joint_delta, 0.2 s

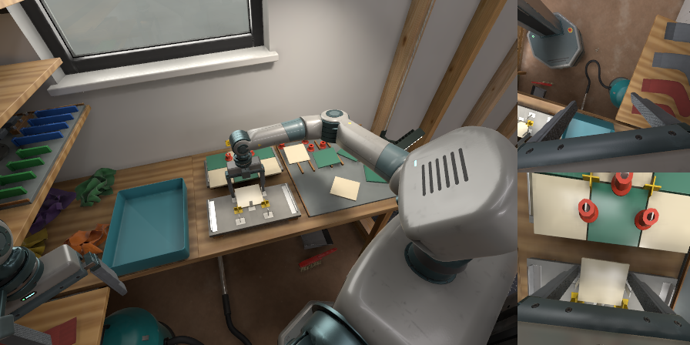R joints 84 22 -88 87 -95 90 94, 651 -76 49, 0 0 -100, -47 -88 0, 118. L joints -4 120 16 112 121 -88 27, 435 479 315, 0 0 -100, 0 100 0, 128. Torso joints 609. Base. Camera 88 289 817, 56 -43 -70, -65 -75 -6

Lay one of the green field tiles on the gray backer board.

R516501508504514515503500 L501500500500500500500500 B500500500
